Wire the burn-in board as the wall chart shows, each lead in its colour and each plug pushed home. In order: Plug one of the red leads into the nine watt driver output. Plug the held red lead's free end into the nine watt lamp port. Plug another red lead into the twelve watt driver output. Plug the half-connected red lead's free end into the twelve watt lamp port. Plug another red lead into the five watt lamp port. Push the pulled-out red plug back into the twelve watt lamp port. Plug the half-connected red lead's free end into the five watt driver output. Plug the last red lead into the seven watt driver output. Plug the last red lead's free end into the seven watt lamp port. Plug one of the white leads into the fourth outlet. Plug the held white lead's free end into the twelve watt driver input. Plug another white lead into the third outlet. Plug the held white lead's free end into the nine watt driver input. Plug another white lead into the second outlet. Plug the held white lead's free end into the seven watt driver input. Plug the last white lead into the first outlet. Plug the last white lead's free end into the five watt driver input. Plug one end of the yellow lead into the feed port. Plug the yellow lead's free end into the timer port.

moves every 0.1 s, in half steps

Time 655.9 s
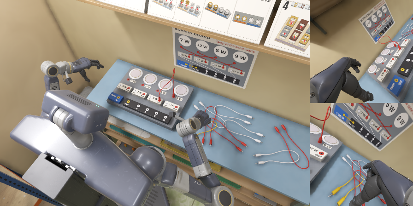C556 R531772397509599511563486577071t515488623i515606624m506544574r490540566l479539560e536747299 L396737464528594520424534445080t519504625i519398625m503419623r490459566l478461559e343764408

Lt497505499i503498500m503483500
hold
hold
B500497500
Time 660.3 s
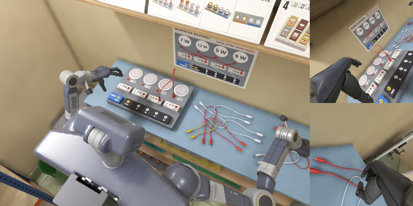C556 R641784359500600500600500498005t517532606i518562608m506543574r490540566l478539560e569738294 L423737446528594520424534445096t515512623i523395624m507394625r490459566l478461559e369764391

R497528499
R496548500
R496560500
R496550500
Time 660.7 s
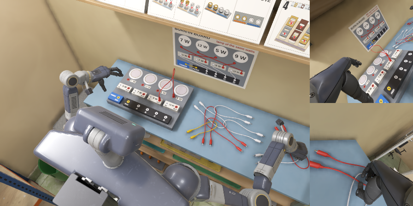C556 R640796360500600500600500498005t517532606i518562608m506543574r490540566l478539560e568743295 L423737446528594520424534445096t515512623i523395624m507394625r490459566l478461559e369764391

R497530499
R499514498
hold
hold
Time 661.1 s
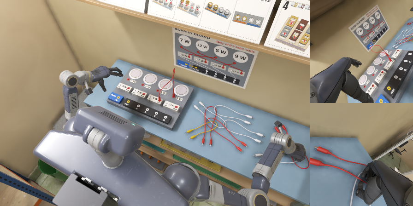C556 R640798360501600500600499498005t517532606i518562607m506543574r490540566l478539560e567745296 L422737446528594520424534445096t515512623i523395624m507394625r490459566l478461559e369764391

Rt500504500i500497500
Rt500505500i500496500
R497502499
Ri500495500
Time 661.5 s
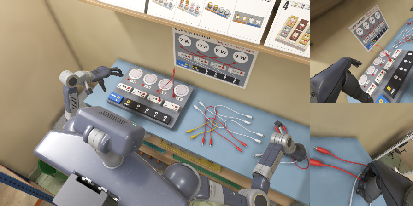C556 R641798360501600500600499498000t517537606i518559608m506543574r490540566l478539560e567745296 L423737446528594520424534445096t515512623i523395624m507394625r490459566l478461559e369764391

hold
Rt500501500i501495500
Rt500496500i501495500
Ri501495500
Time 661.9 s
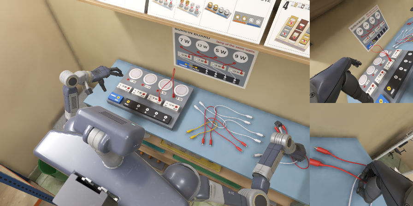C556 R641798360501600500600499498000t517537606i519556608m506543574r490540566l478539560e567745296 L423737446528594520424534445096t515512623i523395624m507394625r490459566l478461559e369764391

Ri500495500
Ri500495499
Ri500495499
Ri501495499
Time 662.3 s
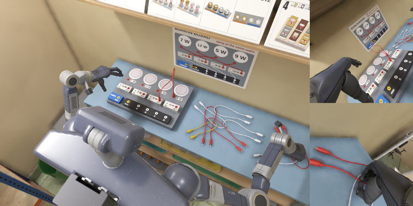C556 R641798360501600500600499498000t517533606i519552608m506543574r490540566l478539560e567745296 L423737446528594520424534445096t515512623i523395624m507394625r490459566l478461559e369764391

hold
Rt500503499i500498499m500500499
Rt501507498i501496497m500500497r500500497l501500498
R497500499t501509497i501494496e504492500 L500500496t500491501i501504501m500504500
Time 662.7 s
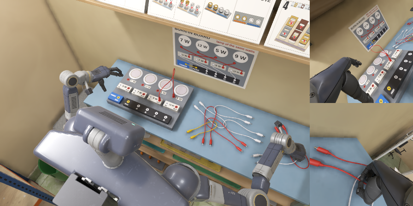C556 R640798360501600500600499498000t518535606i520550607m506543572r490540564l479539558e567745296 L423737446528594520424534445096t515512623i523395625m507394625r490459566l478461559e369764391

R496488498m500500497r500500497l501500497 L507498484497500499500t500483501i501512501m500512500
R497472499i501493496m500500497r500500497l501500497 L516498469495500499500i500511500m500512500
R499440498t500507497m500500497r500500497 L538498451490500499500t500487500i500508499m500512500
R499410498m500500497r500500497l500500498 L563500438486502499500t500486500i500509499m500512500
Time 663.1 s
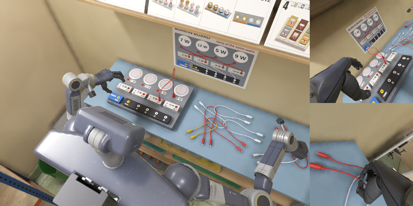C556 R640789360501600500600499498000t518536606i521550608m506543569r490540561l479539555e568742295 L429737438528595514424531443069t515493624i524409625m507409625r490459566l478461559e370765391

R499388498500498500500m500500497r500500497l500500498e520448495 L589500434483502499500t500485500i500512500m500512500
R499374498499496498500t500508496i500493495m500500497l500500498e520440495 L604498436480502498500t500486500i500512500m500512500
R494368501500492496500m500500497r500501498l500501498e517440494 L610498438477502497500t500490500i500512500m500512500
R486370504500488493500m500500497e514444492 L611500439477502497500t500492500i500512500m500512500
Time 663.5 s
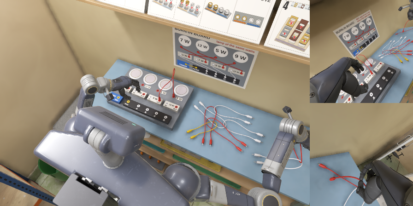C556 R640765360503600500600497501000t518537606i521550608m506543565r491540558l479540553e572730293 L450737425529596501423524440041t515478624i524422625m507422625r490459566l478461559e376761401

R475376506501484490500m500501498r500501498l500501499e509452488 L611500439477502497500t500499500i500511500m500511500
R466384509502480487500r499501499l500501499e505458485 L611498437477500497500t500498500i500505500m500505500
R453404515502474485500m500501499e500470477 L611500437477500497500t500501500
R442422519503472482500r499501499l500501499 L612504441479502496500t500496499i500502499m500501499
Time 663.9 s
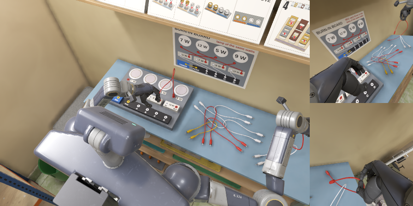C556 R631738363514599503597485519000t518537606i521550608m506545563r490541557l478541552e573721288 L479737409530594482423513438028t515475624i524432625m507432625r490459566l478461559e392754415

R429426525506470482500r500502499 L616516452479502496500t500498500i500502500m500502500e587486524
R416420528506468482500 L622530463477500497500t500498500m500502500e582498508
R405400532507468481500 L623550479479500496500t500494499i499503500m500504499r500500498l501500499e572516491
R394382537508468483500 L619570495482500497500t500499500i500501500m500501500r500501500l501500500
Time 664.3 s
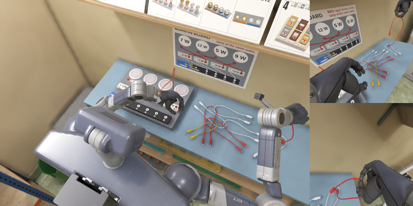C556 R616721369526596511588472538000t518537606i521550608m506545563r490543556l478542551e572716284 L503744402530590469422504437023t515472624i524434625m507434625r490459565l479461559e411752418

R381374542508468483500e506440522 L601580516485500498500t500501500m500499500
R369378547510468482500e506436534 L580584531491500496500i500499500r500500501
R363398548511468484500e506448541 L554578542495498496500i500499500l500500501
R363422548513468487500e504456545 L530568545499498498500
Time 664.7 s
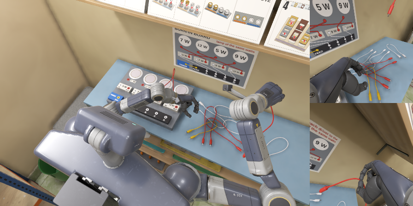C556 R585693381535590527569456557000t518537606i521550608m506545563r490543556l478542551e574704290 L523763408531587461422499438024t515473624i523434625m507433625r490460566l479461559e418758413

R365454547513468487500 L516552537
R369478547515470486500e508498559 L508532525
R379492544516472488500e507516573 L501514513
R389498540514472492500e504514568
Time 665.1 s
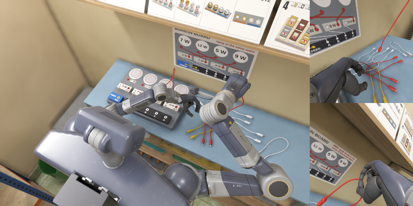C556 R557689392536582545550443565000t518537606i521550608m506545563r490543556l478542551e575701303 L525769412531587461422500437024t515473624i523434625m507433625r490460566l479461560e418760412

R401500534512476493500e497506565
R413500530510482494500e496498559 L497498499
R424500525507486496500
R436498522505490497500
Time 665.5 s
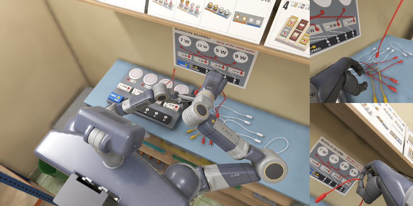C556 R541689398533577554539437567000t518537606i521550607m506545563r490543556l478542551e574700316 L525769412531587461422500437024t515473624i523434625m507433625r490460566l479461560e418760412

R449498517e488494554
R461500512501498502500
R473500509
R483498503
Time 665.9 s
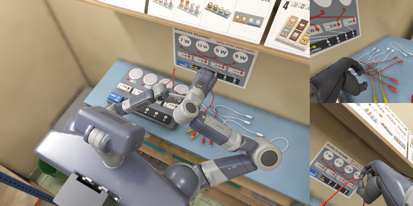C556 R531689402531577556538436567000t518537606i521550607m506545563r490543556l478542551e571698325 L525769412531587461422500437024t515473624i523434625m507433625r490460566l479461560e418760412

R491498501
hold
hold
hold
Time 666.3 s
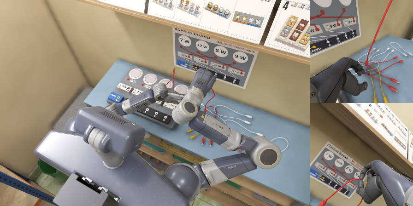C556 R531689402531577556538436567000t518537606i521550607m506545563r490543556l478542551e571697326 L525769412531587461422500437024t515473624i523434625m507433625r490460566l479461560e418760412

hold
L497500499
hold
hold
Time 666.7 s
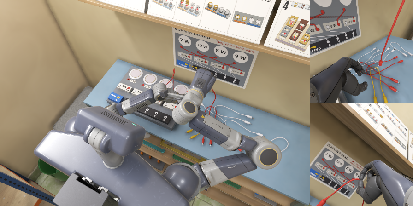C556 R531689402531577556538436567000t518537606i521550607m506545563r490543556l478542551e571697326 L525769412531587461422500437024t515473624i523434625m507433625r490460566l479461560e418760412

L497498499
hold
hold
hold
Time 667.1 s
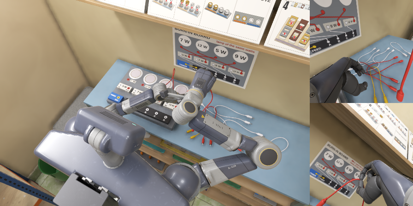C556 R531689402531577556538436567000t518537606i521550607m506545563r490543556l478542551e571697326 L525769412531587461422500437024t515473624i523434625m507433625r490460566l479461560e418760412

hold
hold
hold
hold
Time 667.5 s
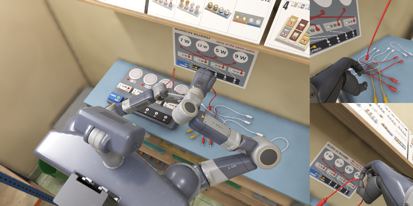C556 R531689402531577556538436567000t518537606i521550607m506545563r490543556l478542551e571697326 L525769412531587461422500437024t515473624i523434625m507433625r490460566l479461560e418760412

hold
hold
hold
hold
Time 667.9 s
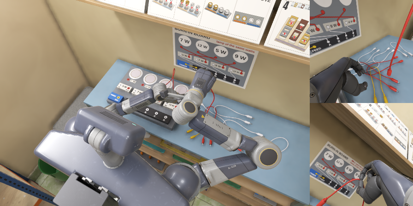C556 R531689402531577556538436567000t518537606i521550607m506545563r490543556l478542551e571697326 L525769412531587461422500437024t515473624i523434625m507433625r490460566l479461560e418760412

hold
hold
hold
hold
